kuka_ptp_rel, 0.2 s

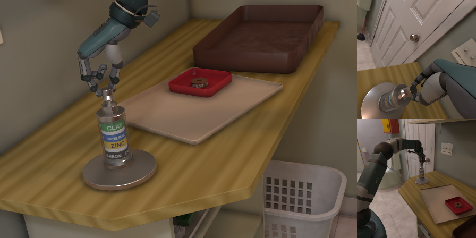R joints -17 36 63 44 0, 725 221 188, 0 0 -100, 95 30 0, 2, tips 5 34 123, 18 59 126, 6 44 77. Torso joints 530. Base. Camera 373 1159 565, 20 -89 -42, -98 -17 -10

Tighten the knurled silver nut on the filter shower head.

GRIP(0.0)
SET_thumb({thumb_x -1.6, thumb_y -5.1, thumb_z 0.7})
SET_index({index_x -0.8, index_y 5.3, index_z 1.1})
SET_base({forward 0.2, left 0.0, turn_left -0.05})
